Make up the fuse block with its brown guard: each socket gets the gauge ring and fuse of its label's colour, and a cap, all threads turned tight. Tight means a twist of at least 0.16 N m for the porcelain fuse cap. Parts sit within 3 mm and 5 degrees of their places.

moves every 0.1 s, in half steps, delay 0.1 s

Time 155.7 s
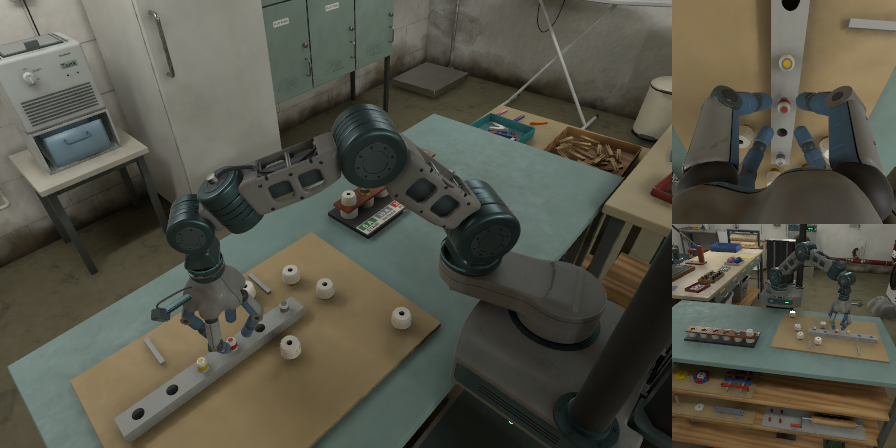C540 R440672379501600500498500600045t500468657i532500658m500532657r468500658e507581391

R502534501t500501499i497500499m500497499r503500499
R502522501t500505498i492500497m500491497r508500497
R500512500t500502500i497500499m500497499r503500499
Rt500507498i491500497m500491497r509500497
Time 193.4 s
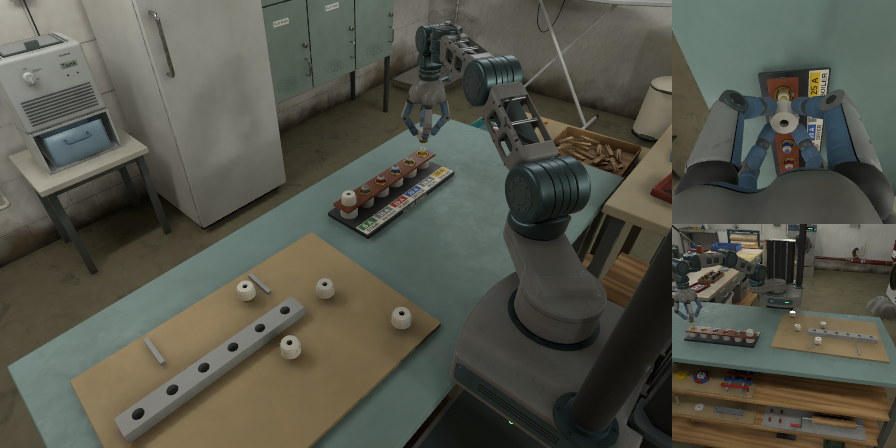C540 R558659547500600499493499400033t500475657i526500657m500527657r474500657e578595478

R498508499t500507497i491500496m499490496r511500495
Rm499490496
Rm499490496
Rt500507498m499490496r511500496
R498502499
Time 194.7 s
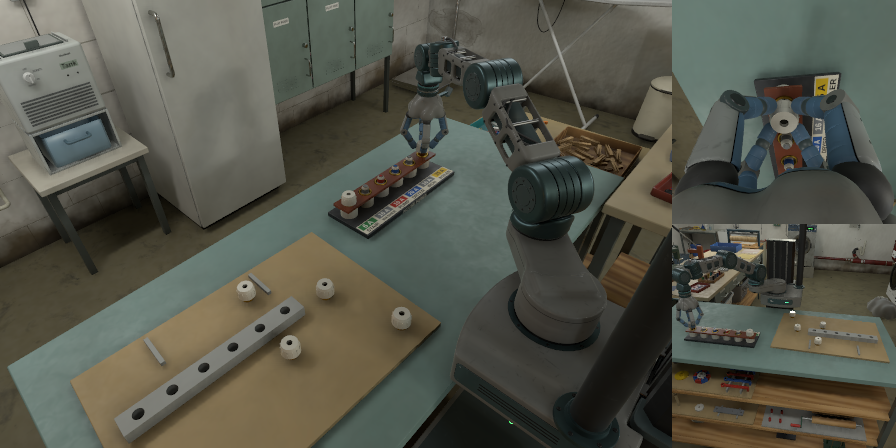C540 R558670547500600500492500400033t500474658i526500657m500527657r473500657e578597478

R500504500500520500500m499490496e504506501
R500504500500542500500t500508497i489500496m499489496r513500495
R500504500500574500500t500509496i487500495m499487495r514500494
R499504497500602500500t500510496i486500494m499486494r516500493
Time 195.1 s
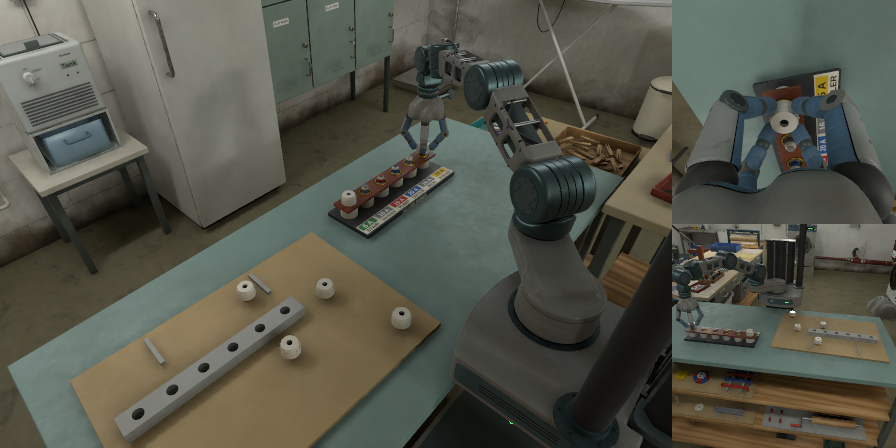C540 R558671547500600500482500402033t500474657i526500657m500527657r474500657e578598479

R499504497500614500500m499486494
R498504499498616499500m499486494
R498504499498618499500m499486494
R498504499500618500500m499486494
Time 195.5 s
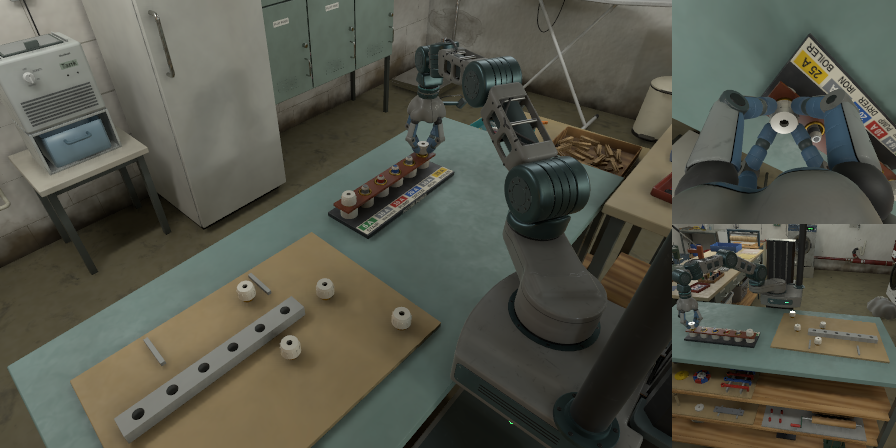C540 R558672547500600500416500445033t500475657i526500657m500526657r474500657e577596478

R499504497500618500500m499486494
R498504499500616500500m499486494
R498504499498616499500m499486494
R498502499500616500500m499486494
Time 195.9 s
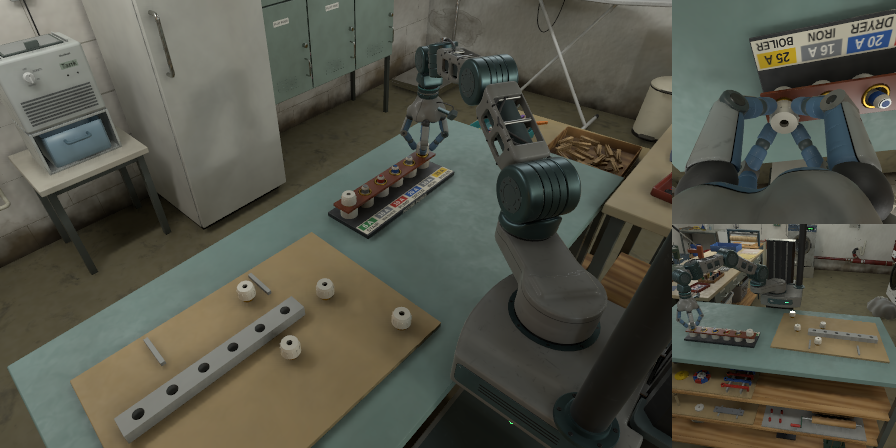C540 R558672547500600500401500516033t500475657i526500657m500526657r474500657e575594478

R498504499500618500500m499486494
R498504499500618500500m499486494e497500501
R498504499500616500500m499486494
R500504500499616502500m499486494
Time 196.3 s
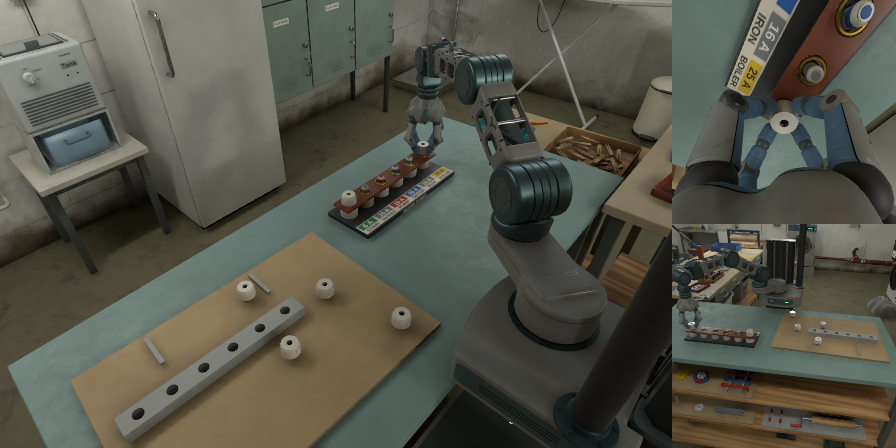C540 R558672547500600500455500589033t500475657i526500657m500526657r474500657e573594478

R498502499499616502500m499486494
R498504499500616500500i486499494m499486494
R498504499500616500500i486499494m499486494
R498504499500616500500i486499494m499486494
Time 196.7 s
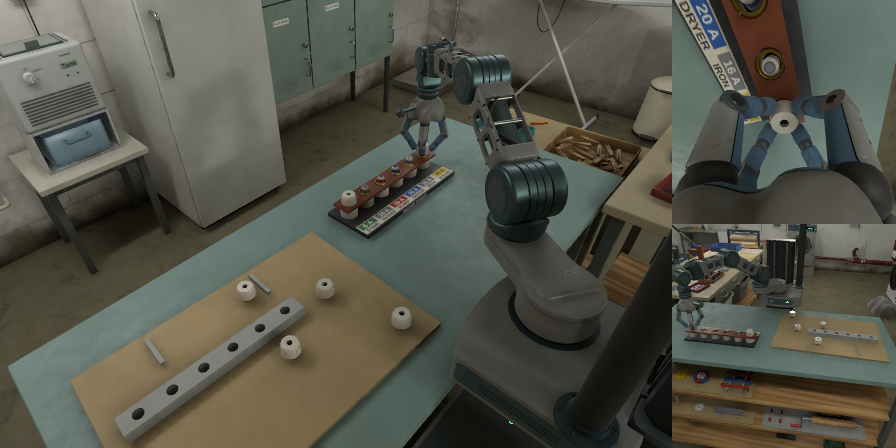C540 R558672547500600500535500594033t500475657i526500657m500526657r474500657e571594477

R500504500500616500500i486499494m499486494
R500502500500618500500i486499494m499486494r515499493
R500502500500618500500i486499494m499486494
R500504500500616500500i486499494m499486494
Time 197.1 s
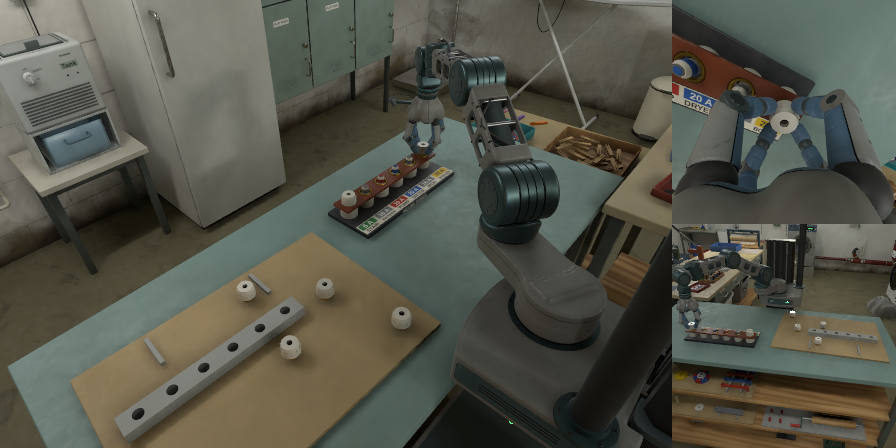C540 R558672547500600500589500546033t500475657i526500657m500527657r474500657e569595477

R500504500500616500500i486499494m499486494
R500502500500616500500i486499494m499486494r515499494
R500502500500616500500i486499494m499486494r515499494
R500504500500608500500i486499494m499486494r515499494
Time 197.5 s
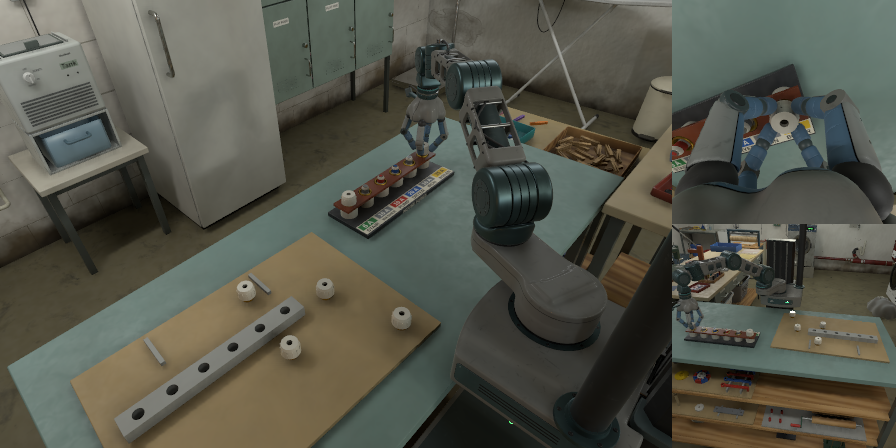C540 R558672547500600500589500455033t500475657i526500657m500526657r474500657e567596477

R501504498500570500500i486499494m498486494
Ri486499494m498486494r515499493
R498502499i486499494m498486494r515499493
Ri486499494m498486494
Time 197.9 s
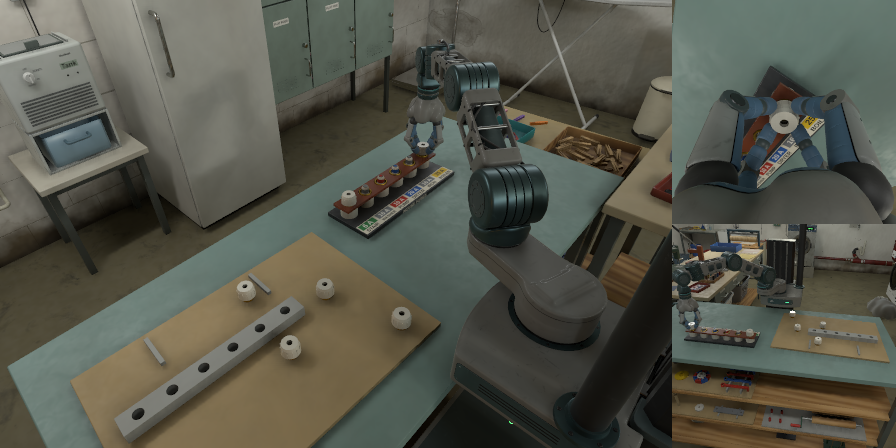C540 R558672547500600500555500416033t500475657i526500657m500526657r474500657e566597476

Ri486499494m498486494r515499494
Rt500505498i493500497m499493497r508500497
R501502498500494500500t500499500i501500500m500499500r500500499
R501502498500482500500t500498500i502500500m500502500r498500500
R501504498500470500500t500496500i504500500m500504500r496500500
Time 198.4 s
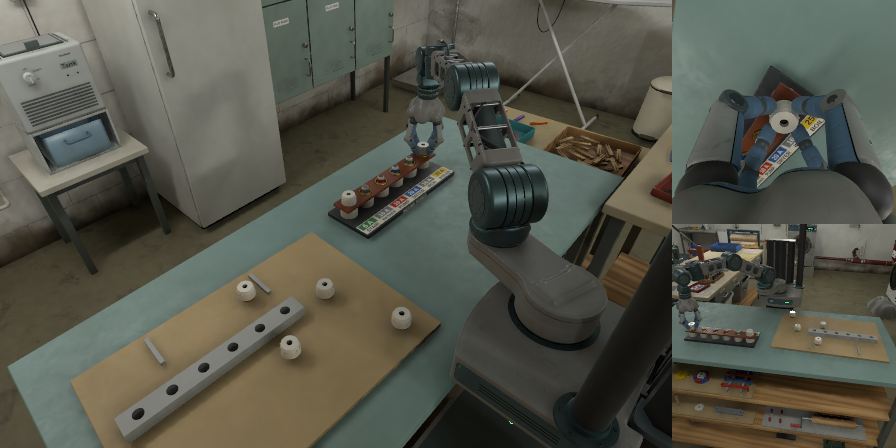C540 R558672547500600500557500418035t500473657i527500657m500527657r473500657e566597476

R500502500500446500500t500496500i504500500m500505500r496500500
R500500500500414500500m500503500
R500498500500392500500t500497500r498500500
R500498500500386500500i501500500m500501500r498500500
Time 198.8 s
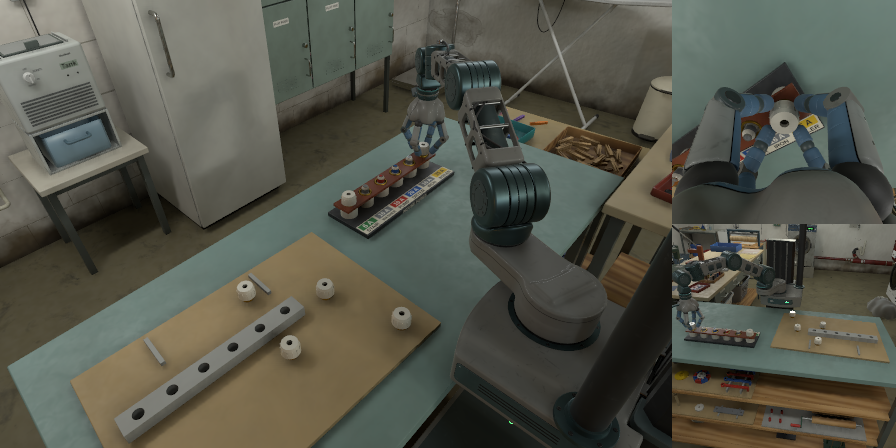C540 R558673547500600500588500453043t500469658i531500657m500531657r469500657e567596476

R500498500500384500500i501500500
R500500500500384500500
R500500500500384500500
R500500500500384500500
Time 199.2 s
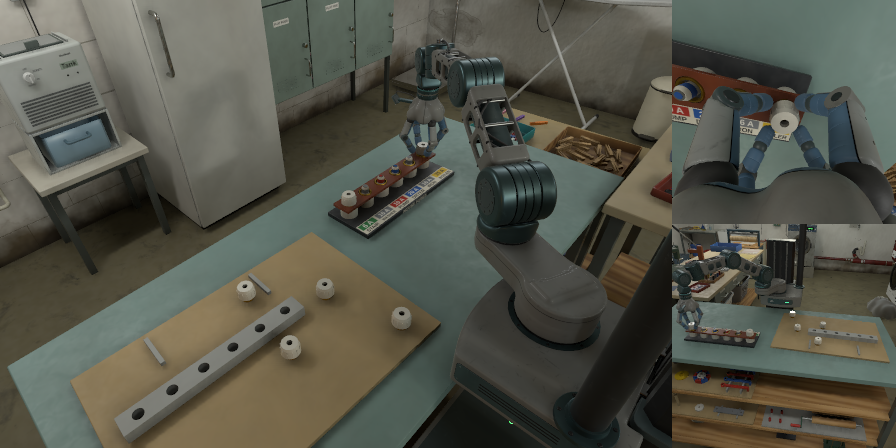C540 R558673547500600500594500534046t500467657i532500657m500532657r468500657e568595477

R500500500500384500500
R500500500500384500500
R500498500500386500500
R500498500498386499500
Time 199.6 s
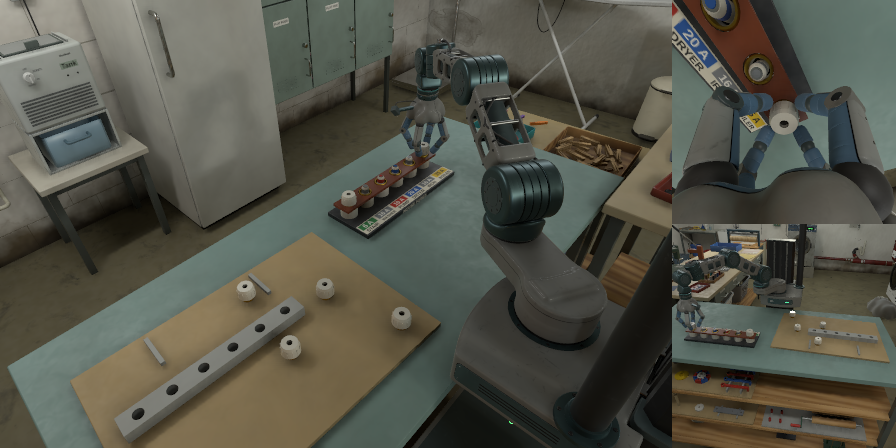C540 R558673547500600500537500593046t500467657i532500657m500532657r467500657e570594477

R500500500498384499500
R500502500500384500500
R500500500500384500500
R500498500500384500500
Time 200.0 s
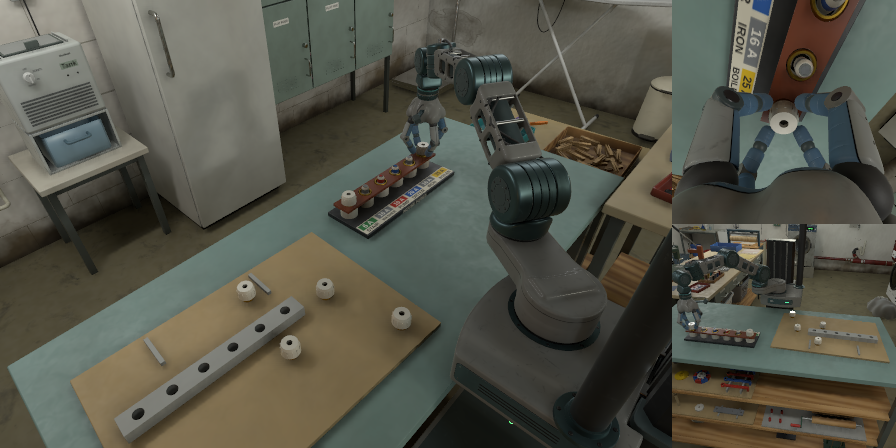C540 R558673547500600500456500590046t500467657i532500657m500532657r467500657e572594478

R498500499500384500500
R500500500500386500500
R500498500500386500500
R500500500498384499500e512512502
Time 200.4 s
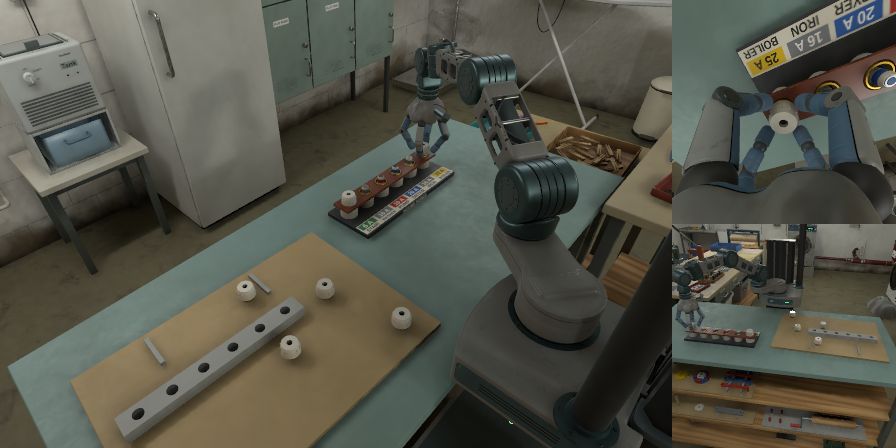C540 R558672547500600500404500528046t500467657i532500657m500532657r467500657e574594478

R500500500500384500500
R501500498500384500500
R500498500500384500500
R500500500500384500500
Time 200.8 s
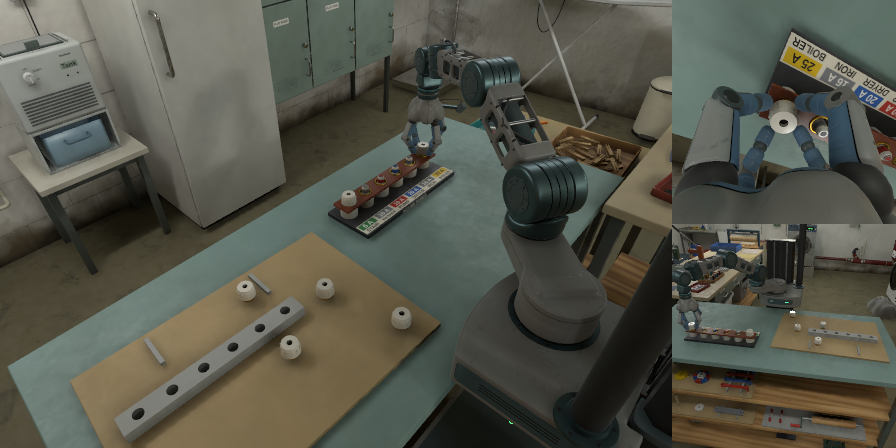C540 R558672547500600500415500447046t500467657i532500657m500532657r467500657e577596478

R500500500500386500500
R500500500500386500500
R500500500500410500500
R500500500500454500500
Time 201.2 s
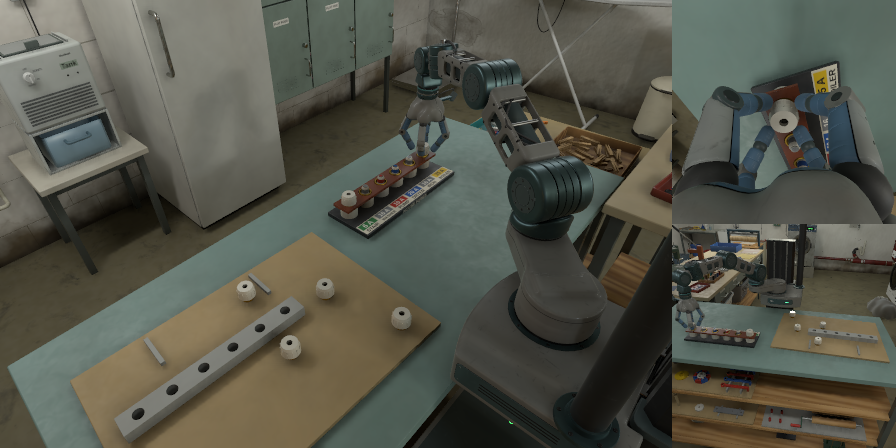C540 R558672547500600500471500404046t500467657i532500657m500532657r467500657e578597479

R500498500500486500500
hold
R500500500
R502500501500502500500t500505500i496500500m500496500r504500500
R502500501500506500500
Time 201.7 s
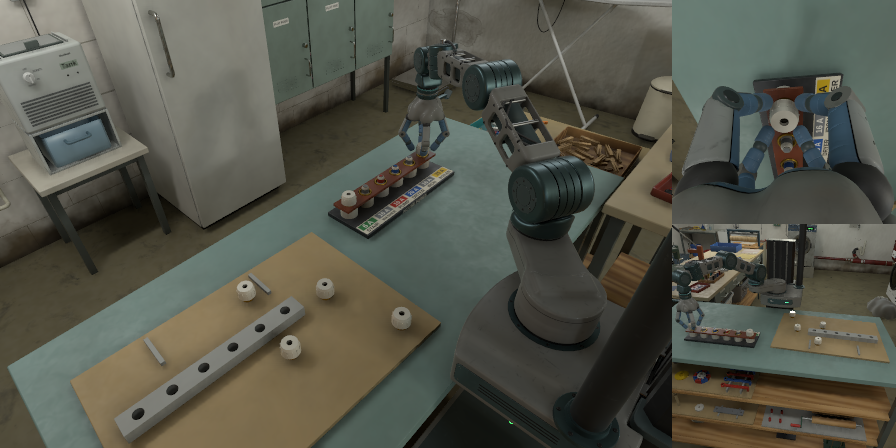C540 R558672547500600500492500400046t500467657i532500657m500532657r467500657e578597479

R500500500500510500500t500505500i496500500
R498500499500522500500t500505500i496500500m500497500r504500500
R500500500500538500500t500502500i496500501m500497501r504500501
R501500498500568500500t500499500i496500501m500497501e503498499
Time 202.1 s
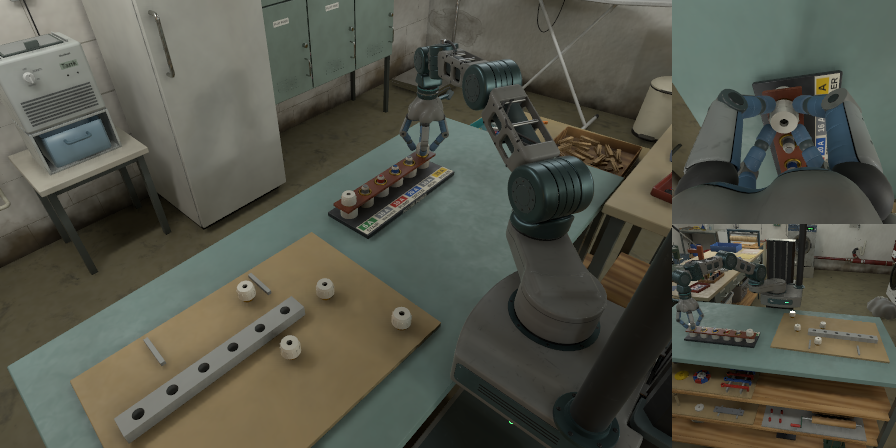C540 R558672547500600500484500401036t500473658i528500657m500528657r472500657e578597479

R499502497500598500500t500501499i499500500m500501500r499500500
R500502500500614500500t500506498i494500497m500495498r505500498
R500502500500616500500t500510496i489500494m500490495r512500494
R498500499500616500500t500512496i485500493m500485494r516500493
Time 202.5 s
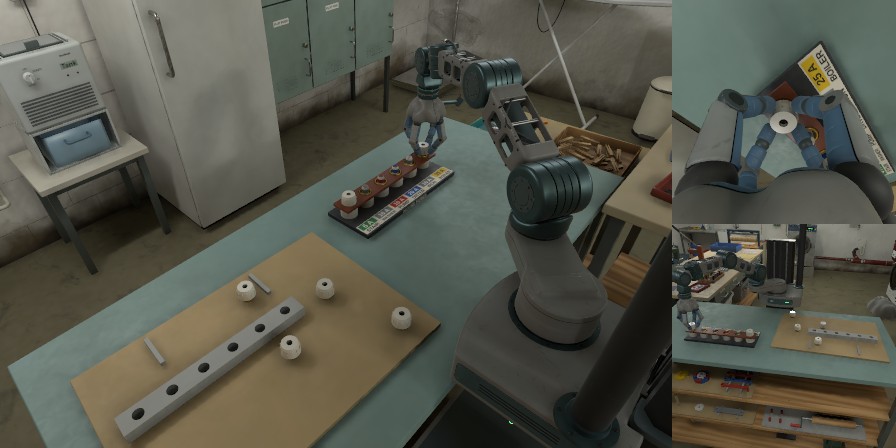C540 R558672547500600500437500423036t500472658i527500658m500527658r472500658e577596479

R498500499500616500500m500486494
R498500499500616500500
R500500500500616500500t500510496
R500500500500616500500
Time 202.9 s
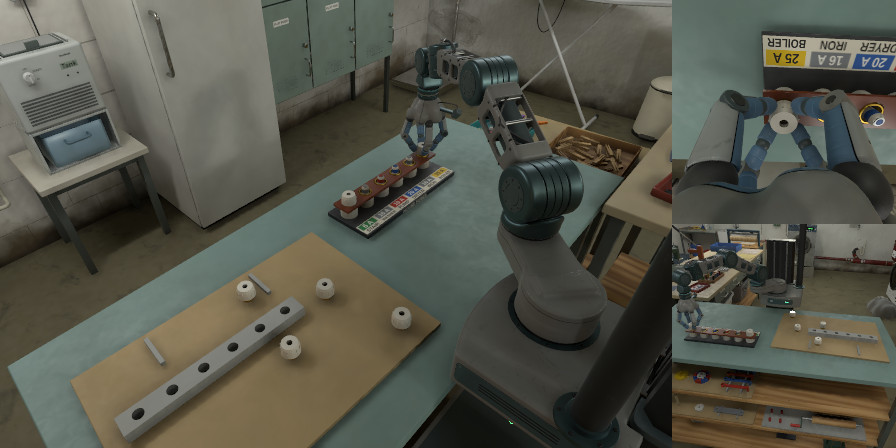C540 R558673547500600500400500506032t500475657i526500657m500526657r474500657e575595478

R500500500500616500500
R500500500500616500500
R500500500500616500500
R500500500500616500500
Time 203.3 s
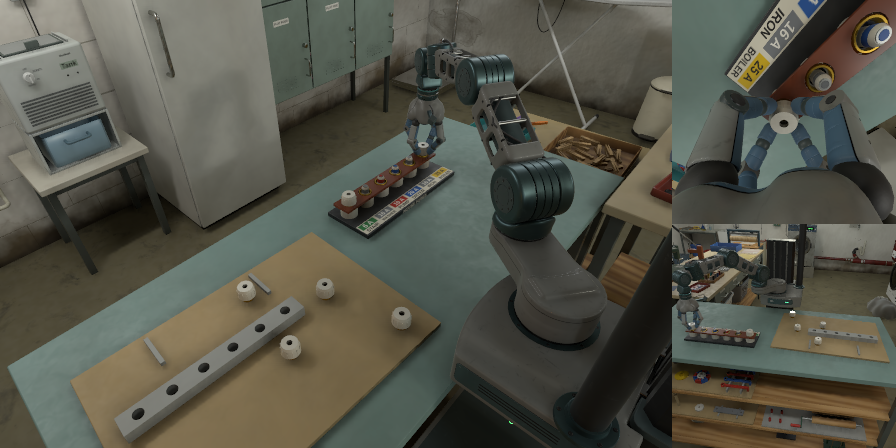C540 R558673547500600500430500571032t500475657i525500657m500526657r474500657e573594478

R500500500500614500500e498502499
R500500500500614500500
R500500500500616500500
R500500500500616500500
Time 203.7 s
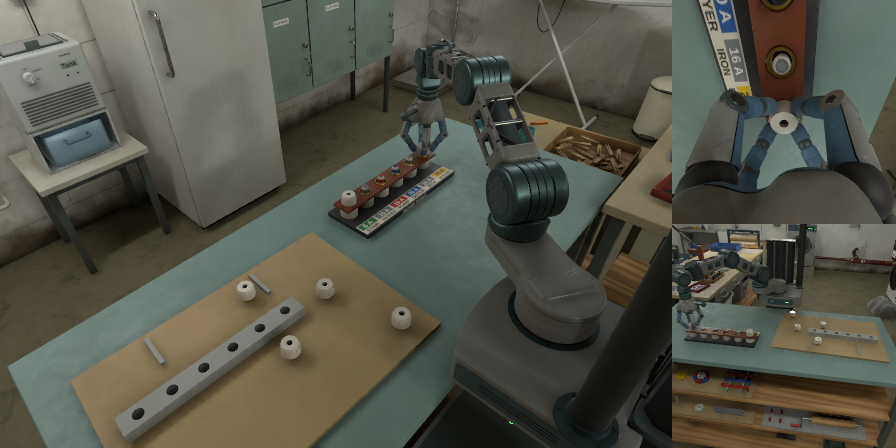C540 R558673547500600500505500600032t500475657i526500657m500526657r474500657e571595478

R500500500502616501500
R501500498502616501500
R501500498500616500500
R500500500500616500500
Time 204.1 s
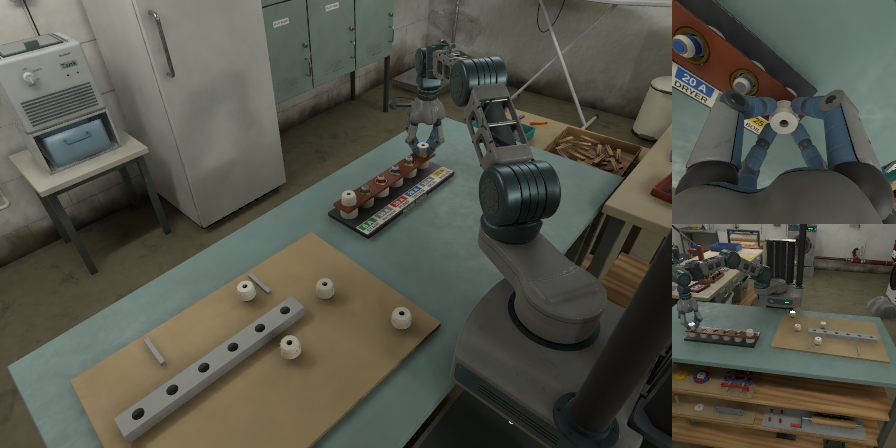C540 R558673547500600500584500555032t500475657i526500657m500526657r474500657e569595477

R500500500500616500500
R501500498500616500500
R501500498500616500500
R499500497500616500500
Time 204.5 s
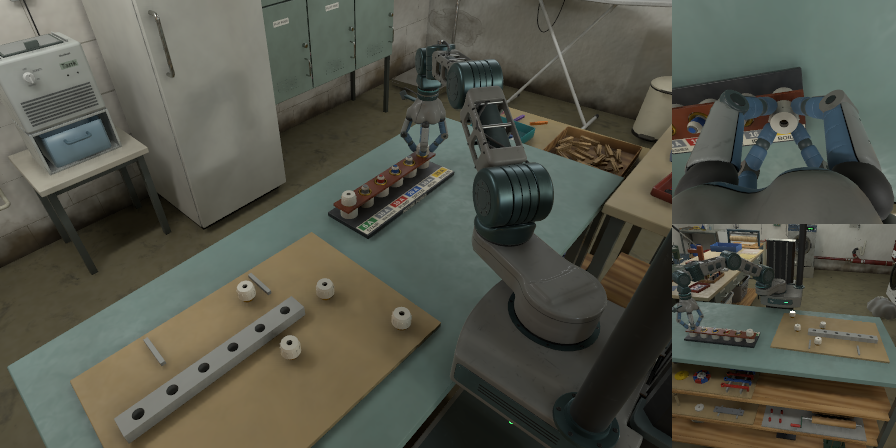C540 R558673547500600500597500475032t500475657i526500657m500526657r474500657e568596477

R499500497500608500500
R498500499498570499500
hold
R499500497501504498500
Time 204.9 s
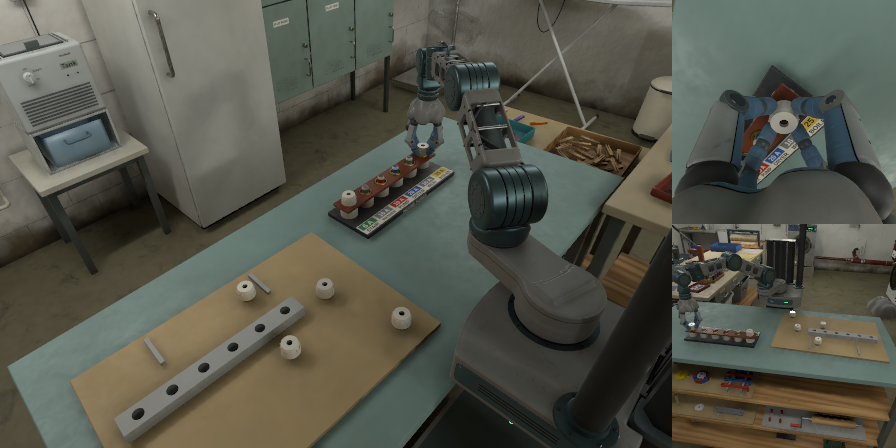C540 R558673547500600500560500420032t500475657i526500657m500526657r474500657e567597476

hold
hold
hold
R500498500500496500500t500505498i493500497m500493498r508500497
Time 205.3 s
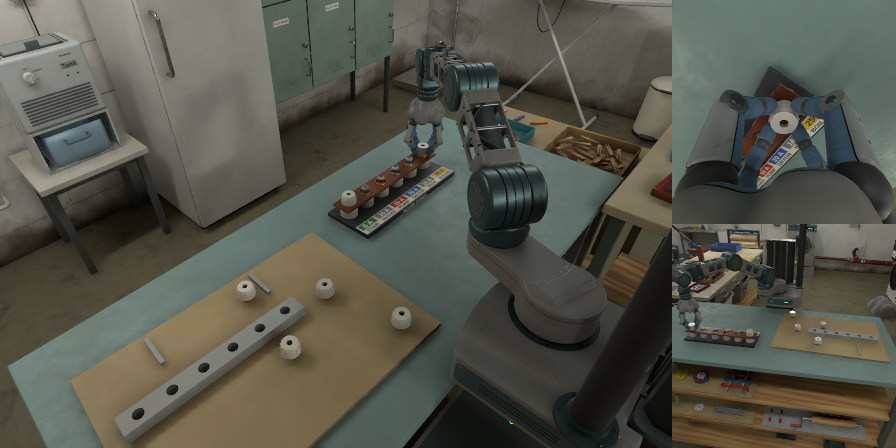C540 R558673547500600500555500416032t500475657i526500657m500526657r474500657e566597476

R500498500500490500500t500499500i501500500m500499500r501500500
R501500498500476500500t500498500i502500500m500502500r498500500
R500500500500460500500t500496500i504500500m500504500r496500500
R500500500498430499500t500494500i505500500m500506500r494500500
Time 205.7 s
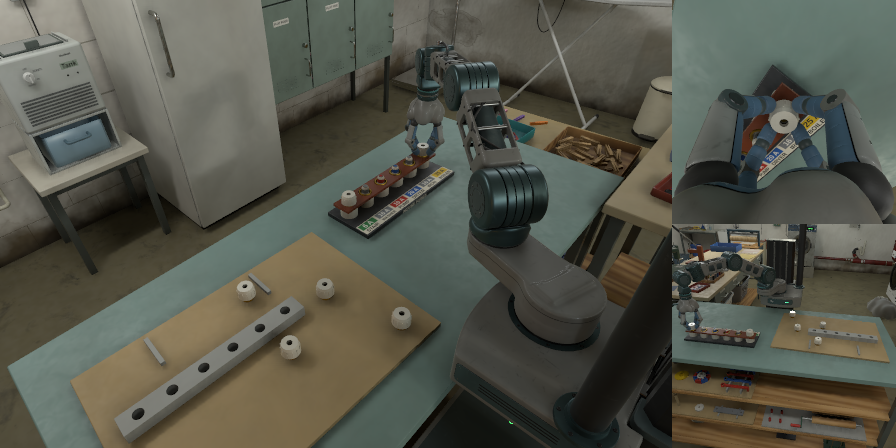C540 R558673547500600500565500424036t500472658i528500657m500527657r473500657e566597476

R500500500498402499500i505500500
R500500500500388500500t500497500i503500500m500503500r497500500
R500498500499386502500
R500498500499384502500
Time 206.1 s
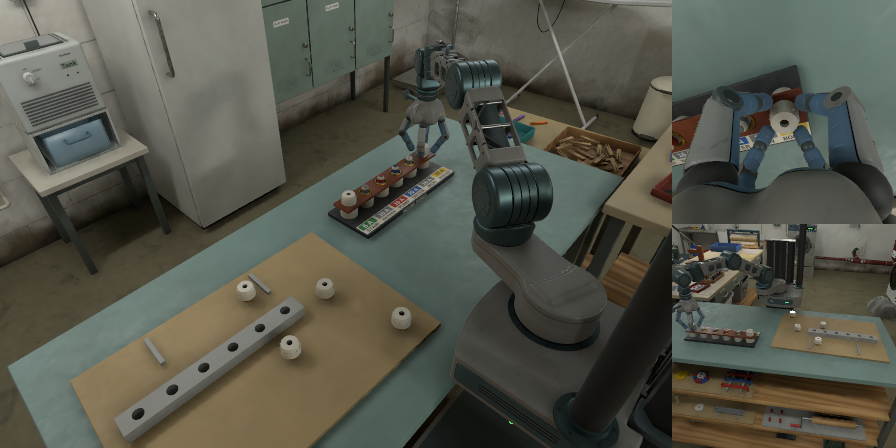C540 R558673547500600500598500483046t500467658i533500657m500533657r467500657e567596477

R500500500500384500500
R500500500500384500500
R500500500500384500500
R500500500500384500500
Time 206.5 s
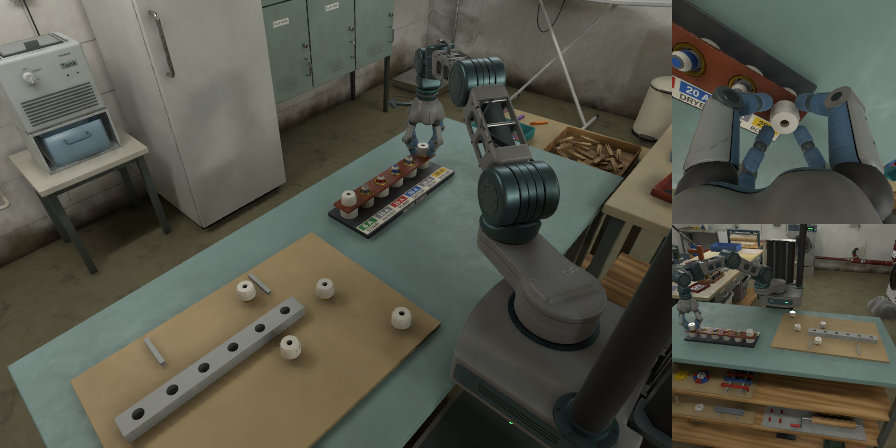C540 R558673547500600500585500553047t500467657i533500657m500533657r467500657e569595477

R500500500500384500500
R500500500500384500500
R500500500500386500500
R501500498498386499500
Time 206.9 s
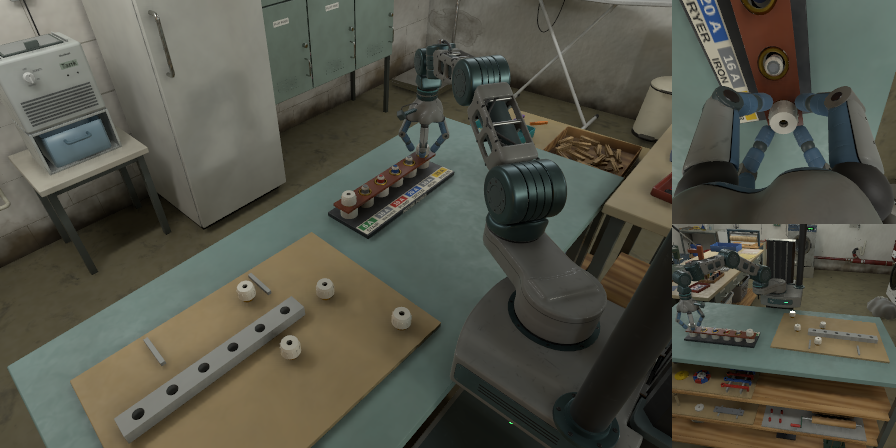C540 R558673547500600500517500599047t500467657i533500657m500533657r467500657e571594478

R501500498498384499500
R500500500500384500500
R500500500500384500500
R500498500500384500500
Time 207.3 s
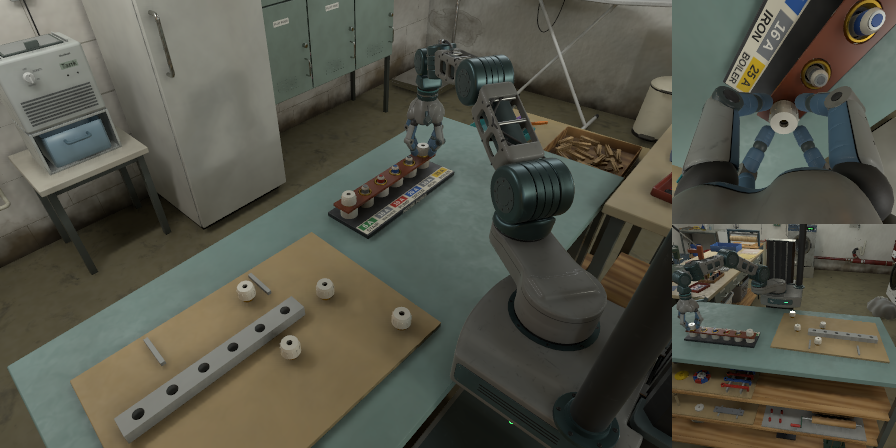C540 R558673547500600500431500572047t500467657i533500657m500533657r467500657e573594478

R498500499500384500500
R500500500500386500500
R500500500500386500500
R500500500500384500500
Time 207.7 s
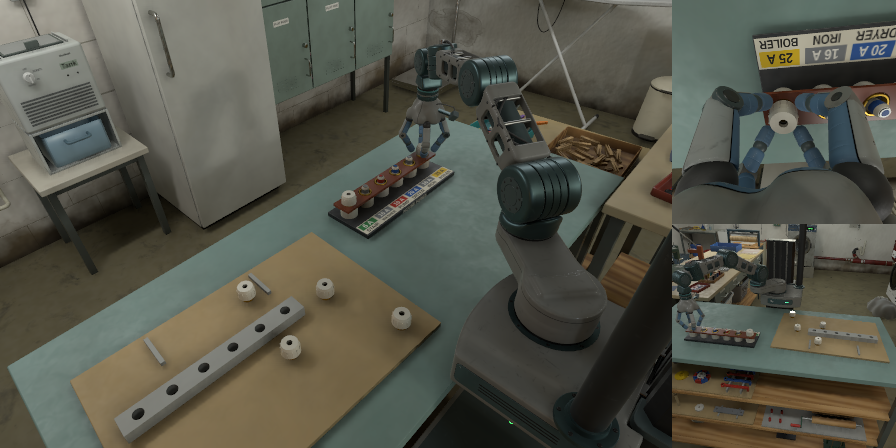C540 R558673547500600500400500497047t500467657i533500657m500533657r467500657e575595478

R500500500500384500500e514510503
R500500500500384500500
R502500501500384500500
R500500500500384500500
